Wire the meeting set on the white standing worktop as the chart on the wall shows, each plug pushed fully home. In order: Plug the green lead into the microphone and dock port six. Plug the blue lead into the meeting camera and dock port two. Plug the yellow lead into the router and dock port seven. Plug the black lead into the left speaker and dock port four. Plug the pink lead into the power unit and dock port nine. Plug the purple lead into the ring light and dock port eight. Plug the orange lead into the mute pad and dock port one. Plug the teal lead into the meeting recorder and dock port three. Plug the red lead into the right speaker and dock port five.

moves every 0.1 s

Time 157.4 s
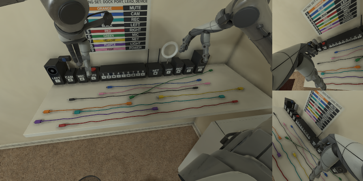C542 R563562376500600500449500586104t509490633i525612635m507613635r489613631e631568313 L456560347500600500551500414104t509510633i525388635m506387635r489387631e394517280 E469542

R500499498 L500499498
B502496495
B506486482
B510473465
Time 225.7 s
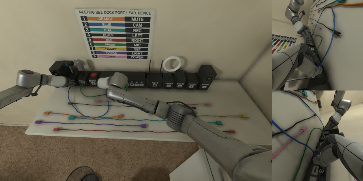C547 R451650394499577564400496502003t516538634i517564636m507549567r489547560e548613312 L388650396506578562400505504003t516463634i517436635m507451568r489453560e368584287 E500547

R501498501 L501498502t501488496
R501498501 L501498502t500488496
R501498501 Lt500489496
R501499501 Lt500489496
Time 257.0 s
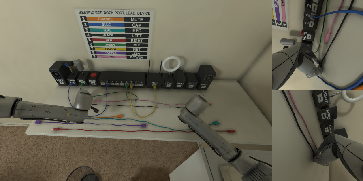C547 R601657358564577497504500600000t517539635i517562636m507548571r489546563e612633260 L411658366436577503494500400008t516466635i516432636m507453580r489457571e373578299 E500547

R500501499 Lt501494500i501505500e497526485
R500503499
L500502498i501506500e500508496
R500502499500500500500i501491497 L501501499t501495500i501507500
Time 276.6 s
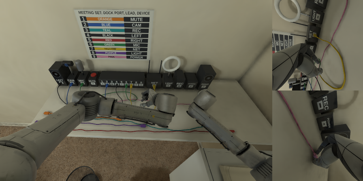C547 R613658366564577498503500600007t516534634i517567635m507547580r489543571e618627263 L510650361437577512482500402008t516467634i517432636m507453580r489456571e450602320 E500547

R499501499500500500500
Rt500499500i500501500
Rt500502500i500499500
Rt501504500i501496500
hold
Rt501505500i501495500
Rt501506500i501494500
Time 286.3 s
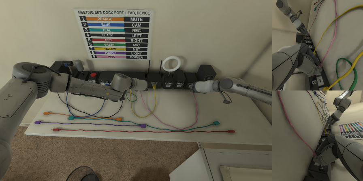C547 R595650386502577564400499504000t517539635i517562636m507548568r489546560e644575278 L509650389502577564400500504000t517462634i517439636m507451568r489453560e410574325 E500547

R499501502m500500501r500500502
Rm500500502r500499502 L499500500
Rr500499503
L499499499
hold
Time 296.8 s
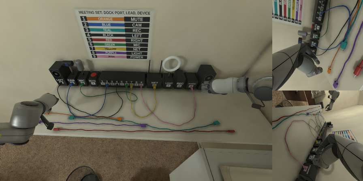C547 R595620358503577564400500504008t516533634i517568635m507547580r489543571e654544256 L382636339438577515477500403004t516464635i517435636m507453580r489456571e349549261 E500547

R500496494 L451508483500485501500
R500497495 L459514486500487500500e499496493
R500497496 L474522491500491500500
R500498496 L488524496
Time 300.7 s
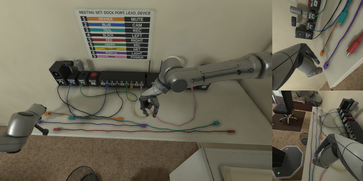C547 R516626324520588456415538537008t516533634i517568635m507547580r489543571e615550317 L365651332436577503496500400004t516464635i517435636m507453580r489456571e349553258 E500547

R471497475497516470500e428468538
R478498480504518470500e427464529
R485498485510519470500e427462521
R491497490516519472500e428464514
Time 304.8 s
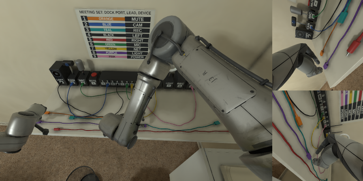C547 R510650328564577498504500600008t516533634i517568635m507547580r489543571e527541328 L366650332436577503496500400004t516464635i517435636m507453580r489456571e350552259 E500547

hold
hold
R500505498t500499500i500501500e501510501 L501505500500499500500t500503500i500497500
R500511498e504517503 L501510501t500504500i500496500
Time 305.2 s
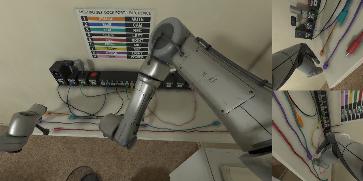C547 R509651328564577498504500600009t516533634i517568635m507547580r489543571e527542329 L366652333436577502497500400006t516466635i517433636m507453580r489456571e350553259 E500547

R500515499e507523504 L501514501500499501500
R501515500e505522503 L501513500
R501513499 L501512499
R501508498 L502507499
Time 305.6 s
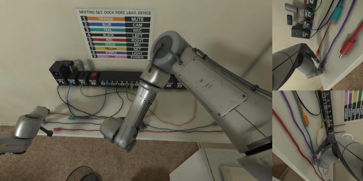C547 R509657327564577498504500600010t516532634i517569635m507547580r489543571e529551329 L366657333435576502497500400010t515468635i517431636m507453580r489456571e350558261 E500547

R501504498 L501504498
hold
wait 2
Rt501503500i500497500 Lt501495500i500504500
Rt501505500i500496500 Lt501493500i500505500
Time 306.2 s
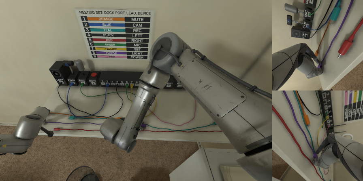C547 R509658328564577498504499600010t516532634i517569635m507547580r489543571e528552329 L366658333435576502497500400010t515468635i516431636m507453580r489456571e350559262 E500547

R502501499 Li501506500
Rt501505500i501494500 L501502499t501492499i501507499
Rt501506500i501494500 Lt502492499i501507500
Ri501494500 Lt501496499i501505500
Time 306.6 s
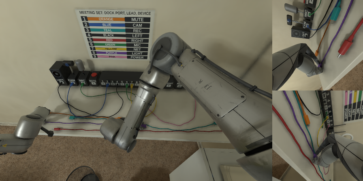C547 R509658328564577498504499600005t516535635i517566636m507547580r489543571e528552330 L366658334435576502497500400005t516465635i517436636m507453580r489456571e350559263 E500547

Rt500501499i501492499 Lt502486496i502512496m500500499r500500499
Rt501510497i502489497 Lt503474490i504522490m500500497r500500497
Rt503523493i504478492m500500497r500500497 Lt504465485i506530484m500500496
Rt504533487i506468485 Lt504467486r500500497
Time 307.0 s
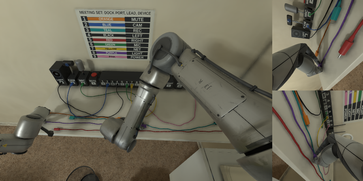C547 R509658328564577498504499600003t516536635i517564637m507547579r489543571e528551330 L366658334435576502497500400002t516463635i517437636m507453577r489456568e350559262 E500547

Rt504534485i507466483m500500496r500500497 L501502498t504467485i506530485m500500497r500500497
Rt504533485m500500497r500500497 Lt504467485m500500497r500500497
R502500499t504533485m500500497r500500497 L501501498t504467485m500500497r500500497
R502497499t504533485m500500497r500500497 L501498498t504467486m500500497r500499497
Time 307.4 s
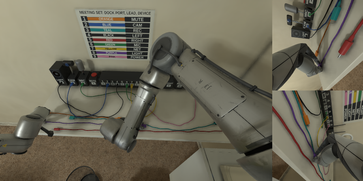C547 R509657328564577498504499600001t516538635i517563636m507548575r489543567e528551330 L366658333435576502497500400002t516463635i517437635m507453574r489456565e350559262 E500547

R501491499t504533485m500500497r500501497 L502491498t504467486m500500497r500499497
R499483499t504530488i506469486m500500497r500501497 L504481499t504468486m500500497r500499497
R500475501500497500500t502522492i504477491m500500497r500501497 L513472501500502500500t502474490i504524490m500500497
R503469505500493499500t502517495i503482494m500500497r500501497 L525467504500506500500t502483494i503516494m500500497r500499498e500484501
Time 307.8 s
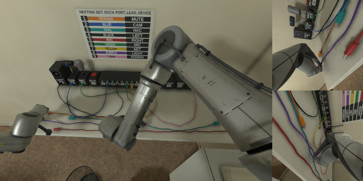C547 R509651328564577499502500600002t516538635i517563636m507548571r489544562e530546329 L368651333436577502496500400002t516463635i519437636m507453570r489455561e350555260 E500547

R509473510501489499500t502517495m500500497 L536472508501510500500t501484495i501515494m500499498e503491508
R515483515501485499500t502517494m500501497r500502499 L545484512501514501500t502484495r499498499
R519493517500483499500t502519494i503480493e529493507 L551494515501516501500t502481494i502519493m500499499
R520496518500483499500t502523492i504477491e534498508 L552497517501517501500t502483495i502516495
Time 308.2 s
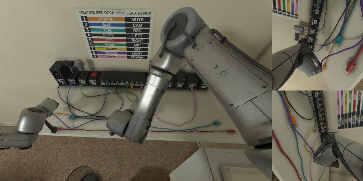C547 R513644335564576512482499598003t516537635i517563637m507549568r489546560e537538331 L385644339437576515478501402003t516463635i517437636m507452568r489453560e352555266 E500547

R522498517501483500500t503525490i505474489 L552497516501518501500t502483495
R522498516501483500500t503528488i505472487 L552497515501518500500t502484495
R521498515501483499500t504531487i506469485 L551497514501517500500t502484495i503516494
R521498516501483499500t504534485i506467483e537497503 L551497515501517500500t502484495e513512527
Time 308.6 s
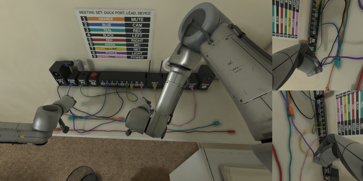C547 R521643342560575528459499591002t516537635i518563636m507549568r489547560e548535333 L406643346442575531455502411003t516463635i517436636m507452567r488453560e355562274 E500547

R521498517501483500500t504534485e548502503 L551498516501518501500t502484495e514510528
R523498517501483500500t504534485e553503501 L552498517501518501500t502484495e515510527
R523499517501483500500t504534485i505467484e552502498 L552498516501518500500t502480494i503519493e516510525
R522499517501483500500t504534485e553502495 L551498515501518500500t503477492i504522491e517508526
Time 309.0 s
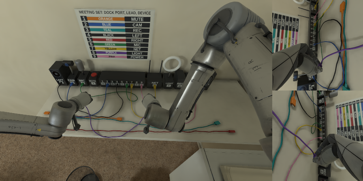C547 R529642350552574543438498578002t516537635i518562636m507549568r489547560e568535333 L427643354450574546434502425003t516463635i518437636m507452567r488453560e361566286 E500547

R522499517501483500500t504534485e554502492 L549498515501518500500t503474490i504525489e519507527
R522498517501482500500t505534485e556501488 L549498515501517500500t504472488i503528487
R523499517501482500500t505534485e555501485 L550498516501517500500t504469487i501531485
R523500518501483500500t505534485e554503482 L551498516501518501500t505468486i505532484
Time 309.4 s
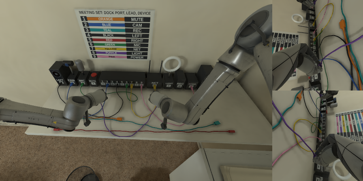C547 R537642358540573556420498560002t516537635i518563636m507549568r489547560e589535329 L448642362462573557417502444002t516462635i517437636m507452567r488453560e369568297 E500547

R523500519500483500500t505534485e553505478 L551499516500518501500t504468486
R523499519500483500500t505534485e553506475 L551499517500518500500t505468486
R523499518501482500500t505534485e548509474 L550499517501518500500t505468486i506531485
R522499519501482500500t505534485e547511472 L550498516501518500500t505468486
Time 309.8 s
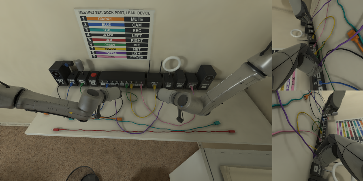C547 R545642366527572565408499539002t516537635i518563636m507549568r489547560e609537319 L469642369477572566406500466002t516462635i517437636m507452567r488453560e380569308 E500547

R522500519501482500500t505534485e545518470 L549499516501518500500t505468486
R522500520500483500500t505534485e544525468 L548499517501518500500t504468486
R520501519500486500500t505534485 L541500515500515500500t504468486
R515503516500490500500t506534485 L528501511500510499500t504468486
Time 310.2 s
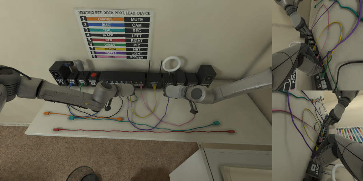C547 R552643374511571570401499516002t516537635i518563636m507549567r489547560e626545308 L489643377493571570401500490002t516462635i517437636m507452567r488453560e392569317 E500547

R507504511500493500500t506534485 L516502509500506499500t504468486
R504503510500495500500t506534485 L511503508500505499500t504468486
R499503509500495501500 L512503508500505500500t504475490i505524489
R503504510500496501500 L512503508500505500500t503484495i503516494m500499500
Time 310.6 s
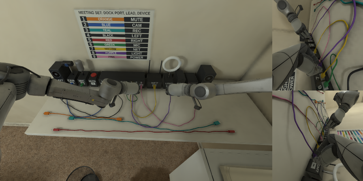C547 R554645379505571571400499507002t516537635i518563636m507549567r489547560e633557301 L496644381499571570400500498002t516462635i517437636m507452567r488453560e397570320 E500547

R509506512500497500500 L513506512501505500500t502485495
R509509514 L510511517501504500500t502485495
R502509514501499500500 L506514517t503482494i503519493
R498507512 L501512514t503479492i503522491
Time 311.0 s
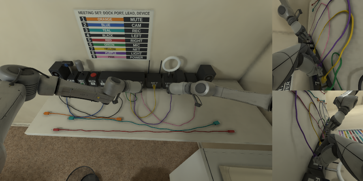C547 R557649385503571570400500504002t516537635i518563636m507549567r489547560e634579292 L500648387502571571400499504003t516463635i517436636m507451567r488453560e401575322 E500547

R497505508 L499508509t503477492i504523491
R497503505t506529488i505472487 L498504506t502484495i503516494
R499501502t505521493i503480492r500500499 L499502502t502485495
Rt504518494i502484494 L500500500
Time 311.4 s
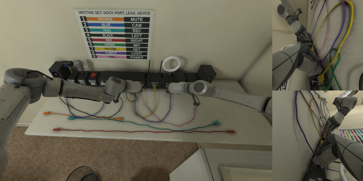C547 R557651388503571571400500504003t516537635i517563636m507549567r489547560e633583292 L501651390502571571400500504003t516463635i519437636m507451567r488453560e404577322 E500547

Rt505518494 Lt503484495
Rt504518494i502483494
Rt505518495
Rt504517495i503482494
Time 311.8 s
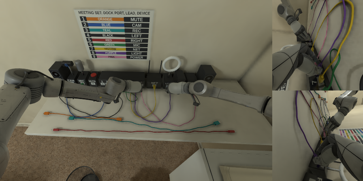C547 R557651388503571571400500504003t516537635i517564636m507549567r489547560e633583292 L501651391502571571400500504003t516463635i518437636m507451567r488453560e404578322 E500547

Rt505518495
hold
hold
R497497499t505517494r500500501
hold
